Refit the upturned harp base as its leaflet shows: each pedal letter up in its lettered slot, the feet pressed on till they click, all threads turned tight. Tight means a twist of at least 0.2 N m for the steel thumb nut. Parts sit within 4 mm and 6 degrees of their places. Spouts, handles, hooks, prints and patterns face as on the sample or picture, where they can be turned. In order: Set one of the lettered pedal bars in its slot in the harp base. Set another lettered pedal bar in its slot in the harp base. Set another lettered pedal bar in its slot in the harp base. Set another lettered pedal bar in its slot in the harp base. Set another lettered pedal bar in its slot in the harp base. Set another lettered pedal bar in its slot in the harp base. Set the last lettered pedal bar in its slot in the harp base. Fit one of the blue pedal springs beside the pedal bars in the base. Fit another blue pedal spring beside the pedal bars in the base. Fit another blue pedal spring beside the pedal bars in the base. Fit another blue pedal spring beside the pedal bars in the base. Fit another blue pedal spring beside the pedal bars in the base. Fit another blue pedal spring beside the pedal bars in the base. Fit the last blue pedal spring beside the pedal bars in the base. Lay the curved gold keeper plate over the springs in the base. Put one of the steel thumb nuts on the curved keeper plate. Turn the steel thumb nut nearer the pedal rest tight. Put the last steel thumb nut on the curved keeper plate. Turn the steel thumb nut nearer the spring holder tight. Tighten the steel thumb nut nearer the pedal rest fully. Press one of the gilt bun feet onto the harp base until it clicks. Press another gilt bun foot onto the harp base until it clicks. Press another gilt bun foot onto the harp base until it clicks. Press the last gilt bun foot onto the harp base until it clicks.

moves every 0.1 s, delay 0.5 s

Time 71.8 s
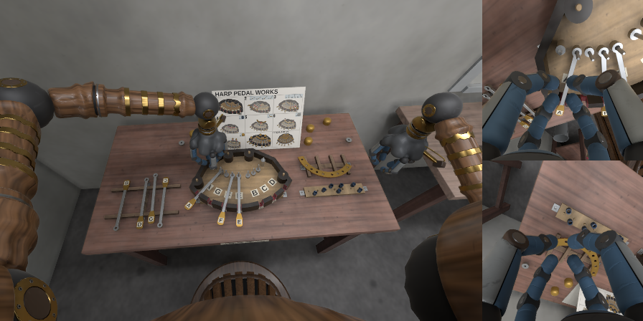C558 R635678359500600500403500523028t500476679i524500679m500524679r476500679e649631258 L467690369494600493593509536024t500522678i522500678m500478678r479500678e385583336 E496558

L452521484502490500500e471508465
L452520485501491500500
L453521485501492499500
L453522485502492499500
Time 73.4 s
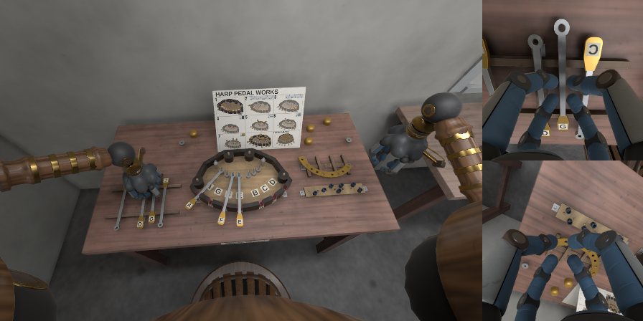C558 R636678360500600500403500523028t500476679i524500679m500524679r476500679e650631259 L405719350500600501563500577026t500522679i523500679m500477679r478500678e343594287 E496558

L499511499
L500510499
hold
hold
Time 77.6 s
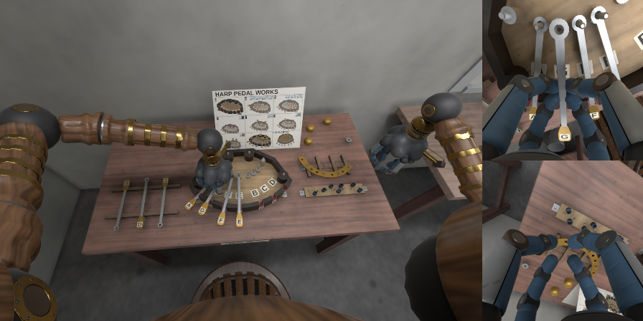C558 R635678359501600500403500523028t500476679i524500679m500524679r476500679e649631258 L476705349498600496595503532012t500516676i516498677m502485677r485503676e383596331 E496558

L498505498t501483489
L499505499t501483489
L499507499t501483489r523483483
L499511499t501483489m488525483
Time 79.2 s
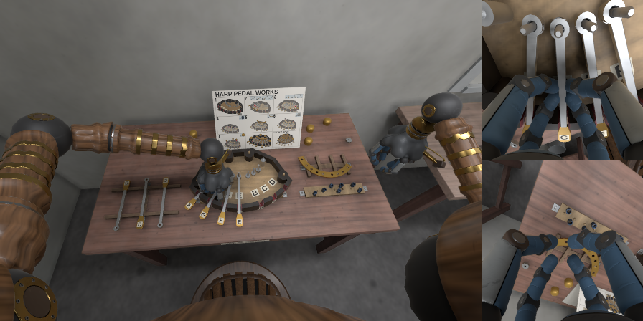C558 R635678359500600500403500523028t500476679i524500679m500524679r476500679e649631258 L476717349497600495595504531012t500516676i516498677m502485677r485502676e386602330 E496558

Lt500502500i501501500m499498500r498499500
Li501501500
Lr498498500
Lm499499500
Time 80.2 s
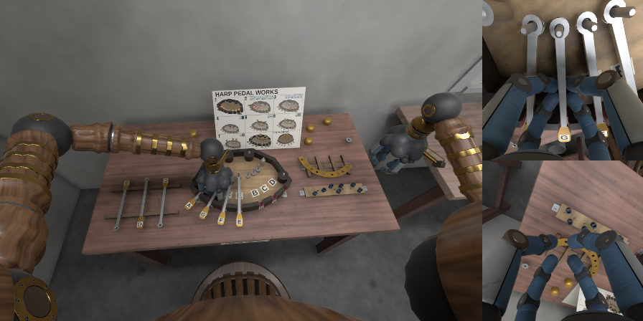C558 R635678360500600500403500523028t500476679i524500679m500524679r476500679e649631258 L476717349498600495595504531018t500520677i519497677m503482677r482503676e386603330 E496558

L484484497500469501500t500503502i503501501r496499502
L481489497500468501500m499497501
L478492496501467501500r498499501
L475495494501467501500t500501500i501501501
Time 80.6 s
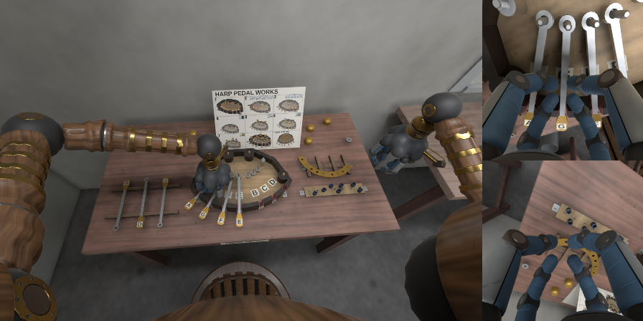C558 R635678360500600500403500523028t500476679i524500679m500524679r476500679e649631258 L474709348498600496591503542023t500522676i522498677m502479677r479502676e382601329 E496558

L471497494501468501500
L468499494501468501500e477512469
L465502494501468501500r499500500e478514466
L463504494501468501500e479514464
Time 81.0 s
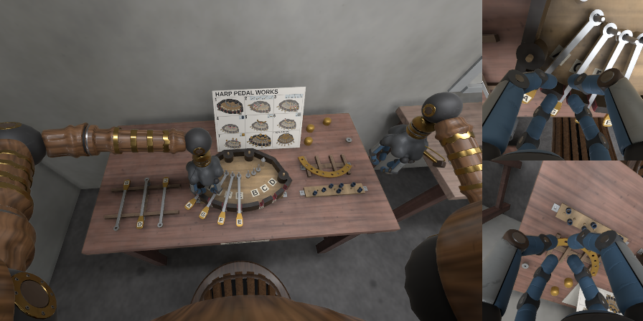C558 R635678360500600500403500523028t500476679i524500679m500524679r476500679e649631259 L467703348498600496562504579030t500525678i525499678m501475679r475501678e374601323 E496558

L463505493500468501500
L465506493500468501500
L466506494501468501500
L467505494501467501500
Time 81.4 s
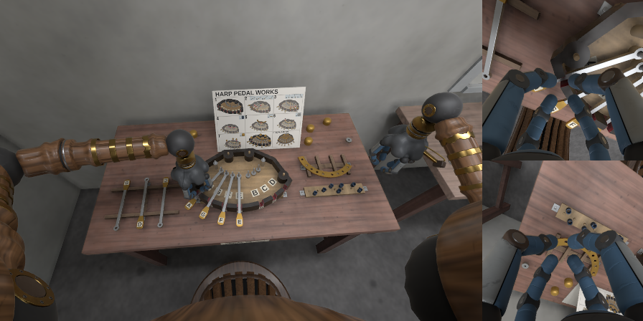C558 R636678360500600500403500523028t500476679i524500679m500524679r476500679e649631259 L455702345499600497516503599031t500526678i526500679m500475679r475500679e363606310 E496558

L467505494501467501500
L467505494500468501500
L467506494500468501500e496515464
L467506494501468501500e498516463
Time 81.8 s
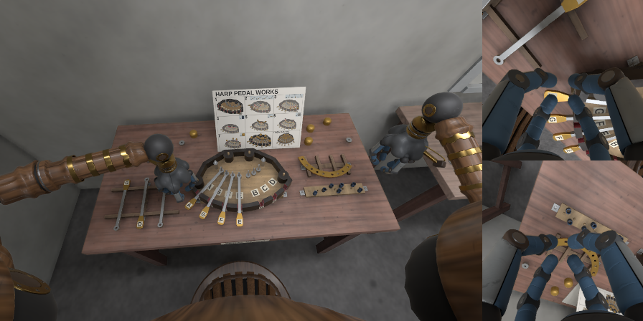C558 R636678360500600500403500523028t500476679i524500679m500524679r476500679e650631259 L439704343500600497467502595031t500526678i526500679m500475679r474500679e354611293 E496558

L467505494501468501500e499515465
L467505494501468501500e501514467
L467505494500468501500
L465506494500469501500
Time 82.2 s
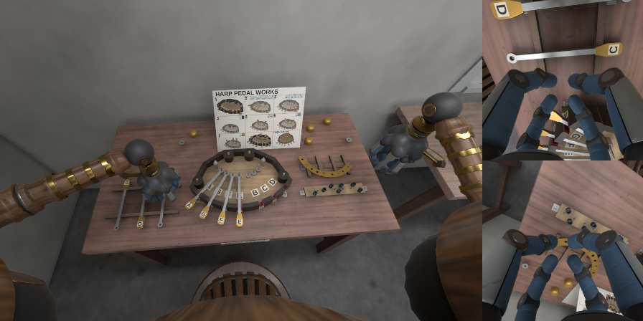C558 R636678360500600500403500523028t500476679i524500679m500524679r476500679e650631259 L425706341500600498426501567031t500526678i526500679m500475679r474500679e349617276 E496558

L461507493501469501500
L457508492501469500500
L454508492501469500500
L456508493500468500500
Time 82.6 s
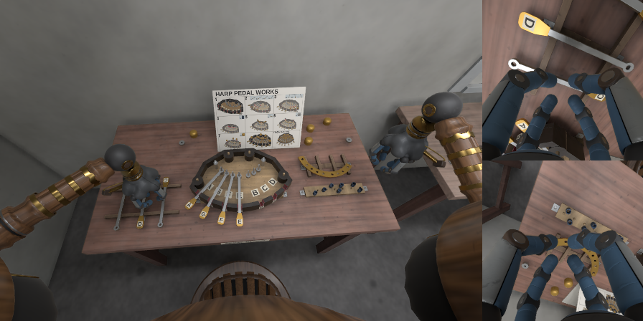C558 R636678360500600500403500523028t500476679i524500679m500524679r476500679e650631259 L410709339500600499403500523031t500526678i526500679m500475679r474500679e348624259 E496558

L462508493500468500500
L469508495500470501500e514516482
L475508495500473501500
L484509496500481501500
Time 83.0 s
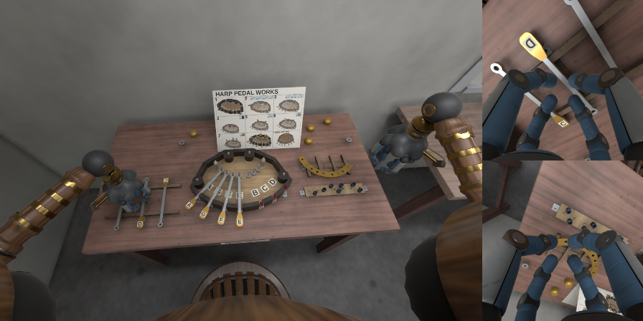C558 R636678360500600500403500523028t500476679i524500679m500524679r476500679e650631259 L393712336500600499403500476031t500526678i526500679m500475679r474500679e350628244 E496558

L491510497501489501500
L497506499
hold
hold
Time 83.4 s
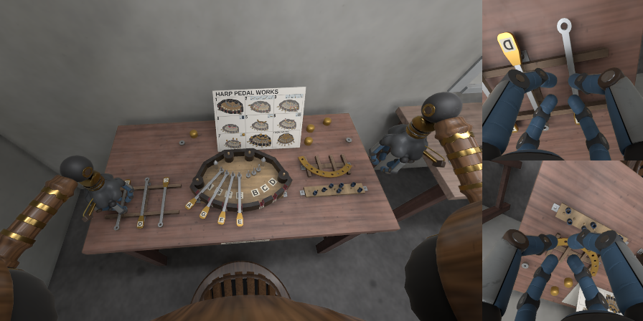C558 R636678360501600500403500523028t500476679i524500679m500524679r476500679e650631259 L377716334501600500425500434031t500526678i526500679m500475679r474500679e355634233 E496558

L500500499500500500500
hold
L499504500
L499508500499501500500
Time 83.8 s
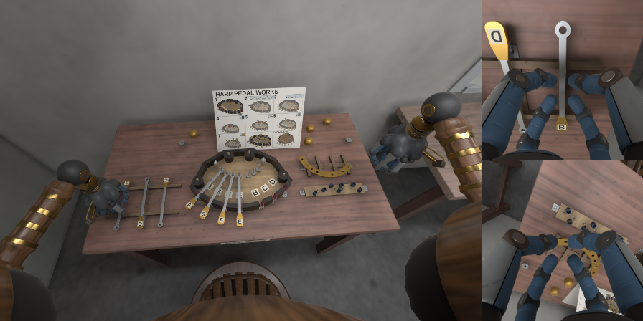C558 R636678360501600500403500523028t500476679i524500679m500524679r476500679e650631259 L374719333500600500436501424031t500526678i526500679m500475679r474500679e358638230 E496558

L500510500
L500511499
L500511499
L500509499
L500505499
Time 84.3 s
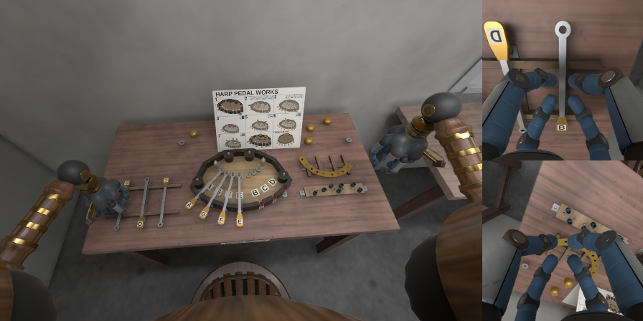C558 R636678360501600500403500523028t500476679i524500679m500524679r476500679e650631259 L373720333500600500436500424031t500526678i526500679m500475679r474500679e358638231 E496558

Lt500501501i502500500
Lt500499501i498500500m500503500r502500500
Lt500497501i496501500m500505500r504500500
Lt500497501r504500500
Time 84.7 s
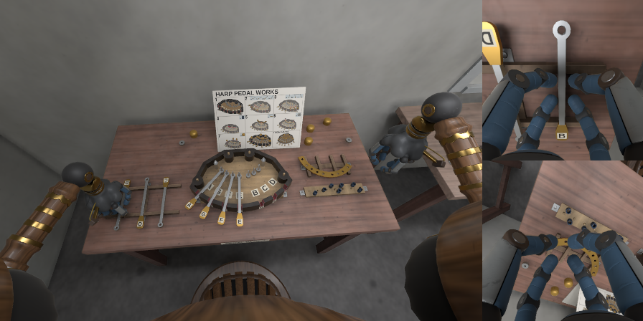C558 R636678360501600500403500523028t500476679i524500679m500524679r476500679e650631259 L374725333500600499435500424031t500526678i526500679m500475679r474500679e359639232 E496558

L500500499501500500500t500496501i496500500m500505500r505500500
Lt500496500i496500500m500505500r505500500
Lt500501500i501500500m500506500r505500500
Lm500500499r505500500
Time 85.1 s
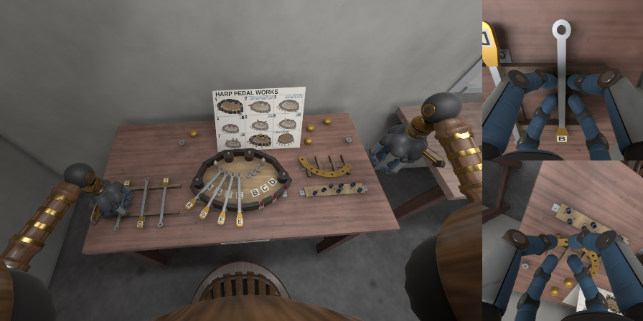C558 R636678360500600500403500523028t500476679i524500679m500524679r476500679e650631259 L373726334500600499435499424029t500523678i524499678m500475679r474500679e359639232 E496558

L500500499t500491495i488501494m499512493r511500494
Lt500482491i476500487m499523485r522499486
Lt500477487i468500480m498532479r529499479
Li471502481
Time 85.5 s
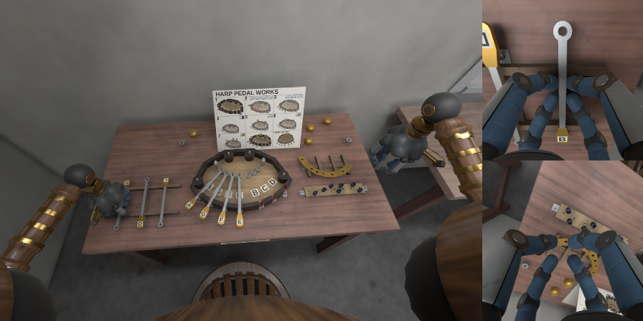C558 R636678360500600500403500523028t500476679i524500679m500524679r476500679e650631259 L373727334500600500435500424020t500520679i520500679m500480680r479500679e359639232 E496558

Li473506482m497528481r524495483
Lt500482489i474508483r524493484
Lr523492484
hold
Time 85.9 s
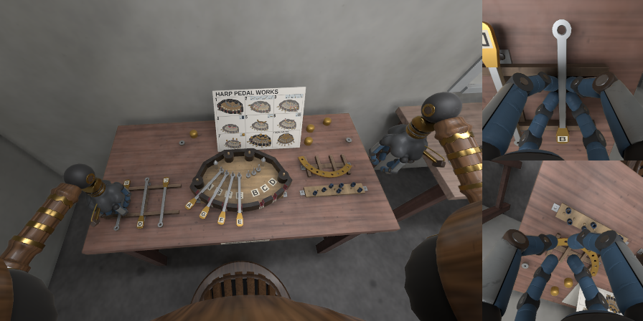C558 R636678360501600500403500523028t500476679i524500679m500524679r476500679e650631259 L374727334500600500435500424015t500517678i518498678m502483678r484502678e359640232 E496558

L500497499i474509482r523490484
L500490499
L501481499500501500500i474511482r523489484
L506469500500507500500
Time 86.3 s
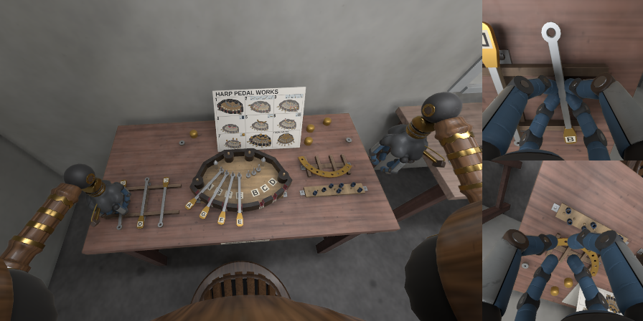C558 R636678360501600500403500523028t500476679i524500679m500524679r476500679e650631259 L374727334500600500435500424010t500515677i515495677m502485677r486505676e359640232 E496558

L512460501500514500500
L517463501500520500500i474512482m497528481r523488485
L522471501500525500500
L528479502499526499500t500481488i474513482m496528481r523487485
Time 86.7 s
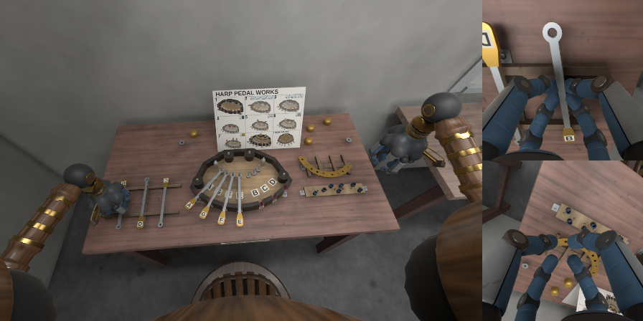C558 R636678360501600500403500523028t500476679i524500679m500524679r476500679e650631259 L374725333500600500435500424011t500515677i515495677m502485677r486504676e359639231 E496558

L533484503499526499500
L539488503500526499500i474514481r523486484
L543491503500527499500e497495527
L546494504500526499500
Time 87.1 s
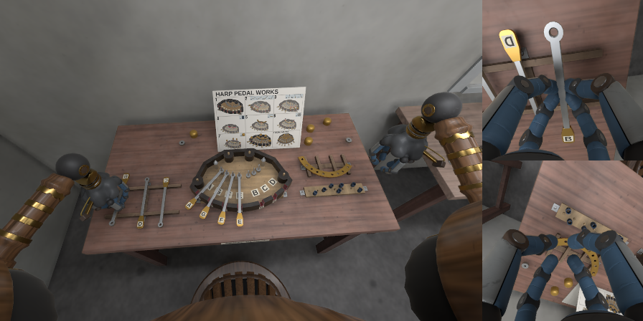C558 R636678360501600500403500523028t500476679i524500679m500524679r476500679e650631259 L378711334500600500422499438011t500515677i515496677m502485677r486504676e353632233 E496558

L548497504500526499500i473515481r522485484
L548498504500526499500
L547498504500526499500
L546498504500526498500i473516481m494529480r522484485
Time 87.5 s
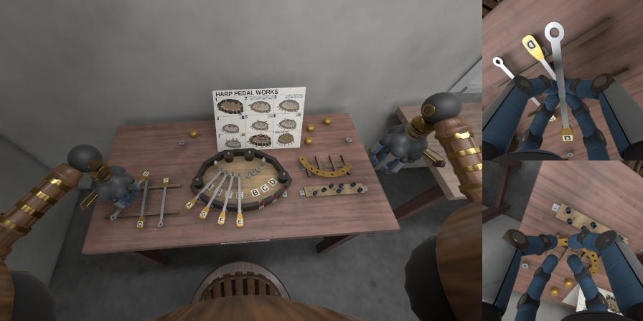C558 R636678360501600500403501523028t500476679i524500679m500524679r476500679e650631259 L393704335500600499404499474011t500515677i515496677m502485677r486503676e348626242 E496558

L546498504500526498500
L546498504500526499500e515500542
L546498503500526499500i473517481r522483485e518501542
L546498503500526498500
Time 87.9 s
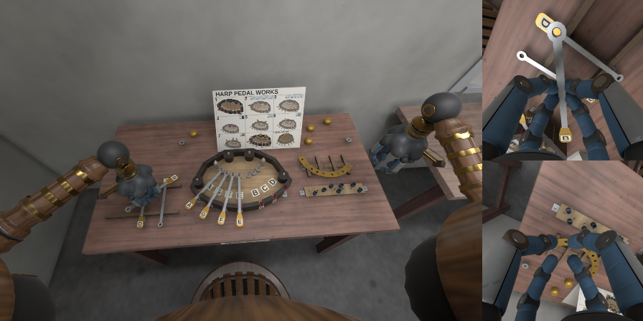C558 R636678360501600500403501523028t500476679i524500679m500524679r476500679e650631259 L413702338500600498401500514011t500515677i516496677m503485677r486503676e349625257 E496558

L545498504500526498500
L545498504500526498500i473518480m493529480
L546498504500526498500
L546498504500526498500
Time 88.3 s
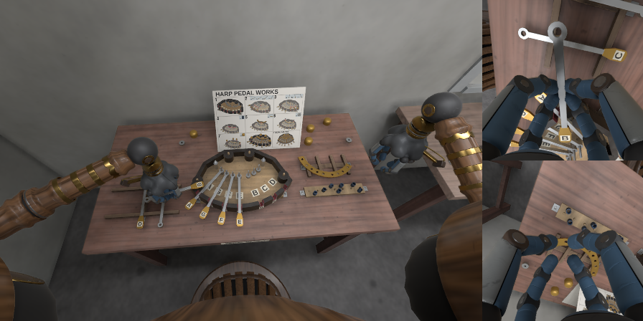C558 R636678360501600500403501523028t500476679i524500679m500524679r476500679e650631259 L434702340500600498414501552011t500515677i516496677m503485677r486503676e353624276 E496558

L545498504500526498500
L545498504500526498500e533497536
L545497504501526498500m491529480
L546498503501524498500
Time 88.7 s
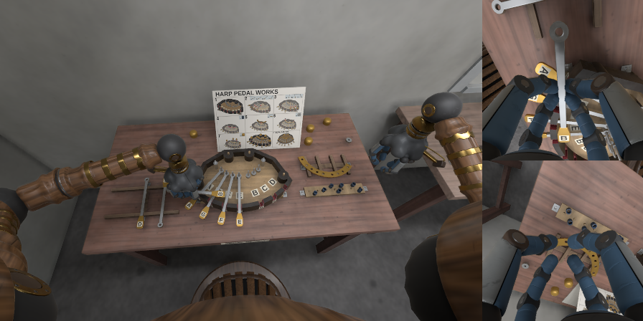C558 R636678360501600500403501523028t500476679i524500679m500524679r476500679e649631259 L454702342500600497442503581011t500515677i516497677m503485677r486502676e362622295 E496558

L548498504500522498500
L551498504500522498500
L552499504500522498500
L550501504500522498500
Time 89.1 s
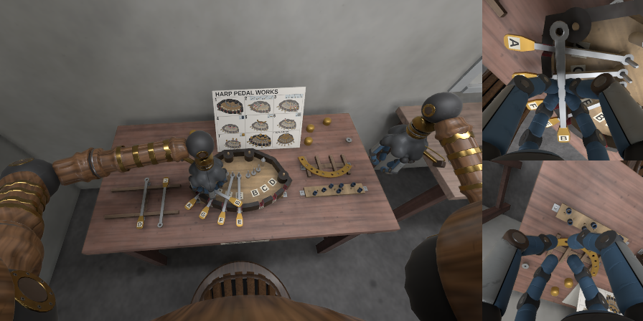C558 R636678360501600500403500523028t500476679i524500679m500524679r476500679e649631259 L475701344500600496478504598011t500515677i516497677m503485677r486502676e376620313 E496558

L544503504500521498500
L530506503501515498500
L514509501501508498500
L503507499t500480487m490529479r522483484
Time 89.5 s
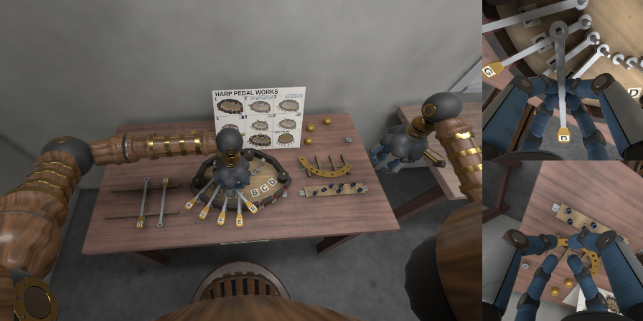C558 R635678360501600500403501523028t500476679i524500679m500524679r476500679e649631259 L496701346500600496514504599011t500515677i516497677m503485677r486502676e395618327 E496558

hold
hold
hold
L500500499
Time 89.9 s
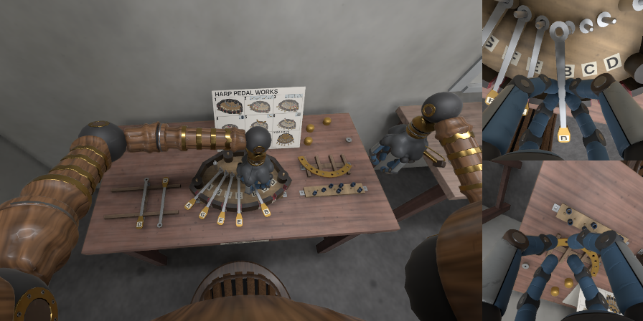C558 R635678359500600500403500523028t500476679i524500679m500524679r476500679e649631258 L515703348500600495543504590011t500515677i516497677m503485677r486502676e413615336 E496558

L501502498
L500504498499500500500
L499504499e503506497
L499504500
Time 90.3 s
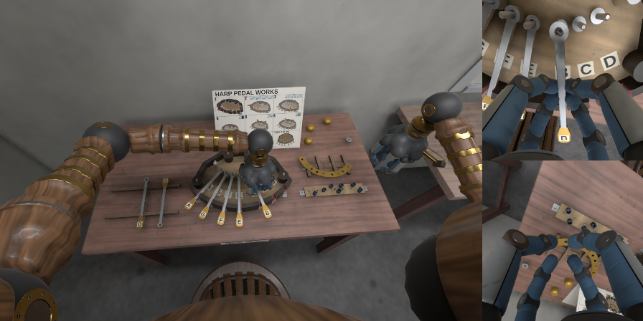C558 R635677359501600500403500523028t500476679i524500679m500524679r476500679e649631259 L516705348501600496545503589011t500515677i516497677m503485677r486502676e414616336 E496558

L499505499m489529479
L499508498
L499511498
L499512499
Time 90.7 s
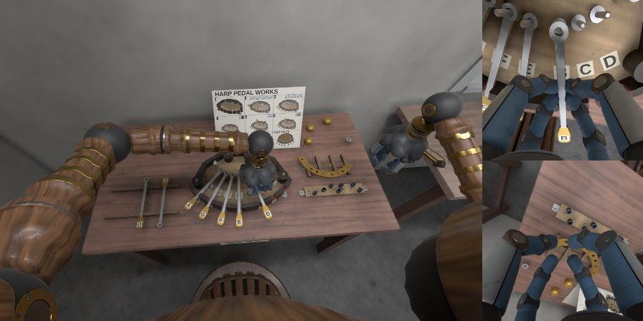C558 R635678360500600500403500523028t500476679i524500679m500524679r476500679e649631258 L517706348501600495545504589011t500515677i516497677m503485677r486502676e414617336 E496558

L499512499
L499511499
L499509499
L499505499i474518481m488529479
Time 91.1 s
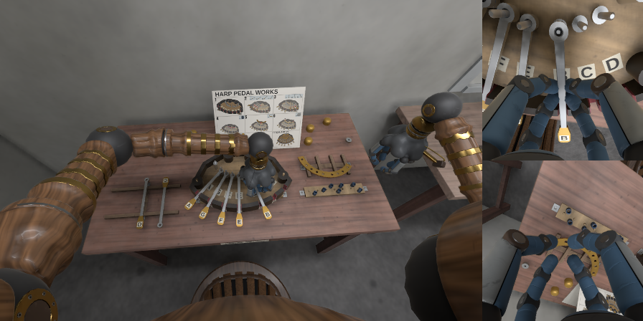C558 R635678360500600500403500523028t500476679i524500679m500524679r476500679e649631258 L517710348501600495545504589011t500515677i516497677m503485677r486502676e415619335 E496558

hold
hold
L499500498t500489494i485508491m496516491r512494493
Lt500499500i499500500m500501500r501500500
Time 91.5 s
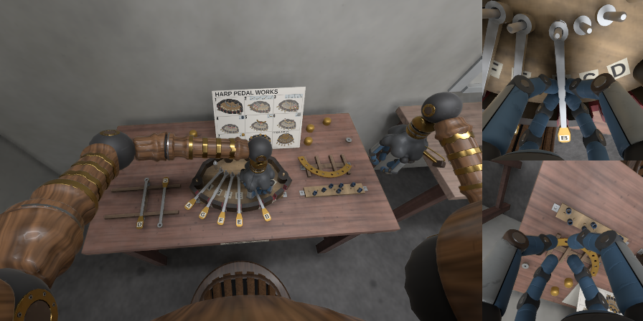C558 R635678359500600500403500523028t500476679i524500679m500524679r476500679e649631258 L517716348501600495545504589011t500515677i516497677m503485677r486502676e416621333 E496558

L499500499t500501500i501500500m500499500r499500500
Lt500502500i501501500m499499500r498499500
Lt500502499i501501499m499499499r498499499
Lt500503500i502501500m499498500r497499500
Lt500503500i503502500m499497500r496498500
Lt500503500i503502500m498497500
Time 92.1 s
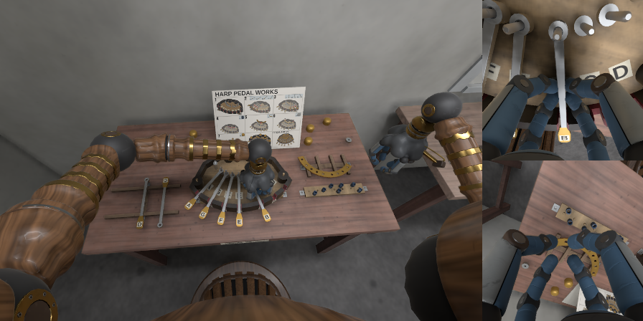C558 R635678360500600500403500523028t500476679i524500679m500524679r476500679e649631259 L517717348501600495545504589013t500516678i517496678m504483678r485504677e416622333 E496558

Lt500501500m499498500r498499500
Lm500499500
L499495499m500499500
L499487499t500502500i501501501m499498500r498499501
